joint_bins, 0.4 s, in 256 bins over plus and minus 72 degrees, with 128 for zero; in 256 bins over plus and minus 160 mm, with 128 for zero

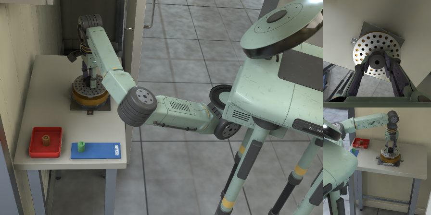R joints -49 113 81 90 67 98 -94, 744 -3 939, 0 0 -100, 75 -66 0, 37. Torso joints 553. Camera 204 1013 1919, 17 -70 -69, -93 -34 12

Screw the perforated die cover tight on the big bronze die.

130 120 120 128 136 136 215 53 128
